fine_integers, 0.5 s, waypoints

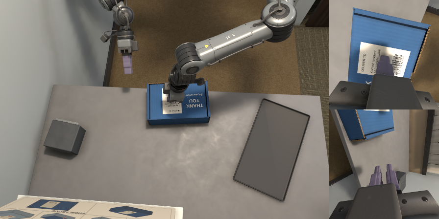R 602 -103 939, 72 39 -58, 51 27 82, 14. L 620 93 889, 13 -20 -97, -87 -49 -2, 0. Base. Camera 975 311 1903, -28 -20 -94, -45 89 -6
60157,-10311,93883,12530,20884,10869,1415,62013,9302,88900,26009,-15339,3304,0,0,0,0

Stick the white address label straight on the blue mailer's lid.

60072,-10271,93898,12538,20876,10864,1415,60421,8475,89916,26016,-15355,3336,35,3,16,-4
